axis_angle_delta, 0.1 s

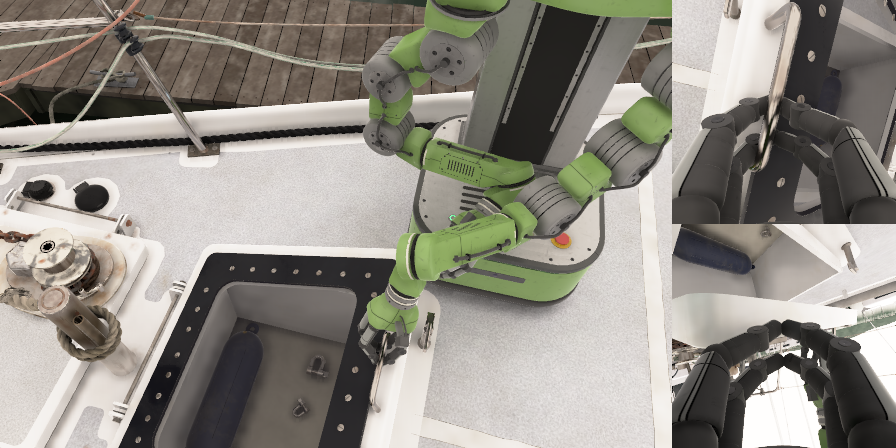R 317 -139 291, 73 -47 -50, 64 73 24, 0, tips 18 -8 146, 18 5 146, -18 6 146, -18 -7 146. L 542 -236 304, 38 -19 -90, 20 -94 28, 0, tips 18 -1 144, 18 -13 149, -18 -10 147, -18 -2 142. Camera 935 -198 1315, -55 -15 -82, -26 97 -1

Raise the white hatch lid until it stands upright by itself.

right position: 1.0 -0.7 0.0; rotation: -0.09 0.08 -0.99 3.4; thumb: 0.0 0.2 -0.1; index: 0.0 -0.4 -0.2; middle: 0.0 -0.3 -0.1; ring: 0.0 0.3 -0.2
left position: 0.4 -3.9 6.8; rotation: -0.39 -0.78 -0.49 3.8; gripper: 0.0; thumb: 0.1 -1.6 -1.1; index: 0.0 3.9 -2.6; middle: 0.0 3.8 -2.3; ring: 0.0 -2.3 -1.6
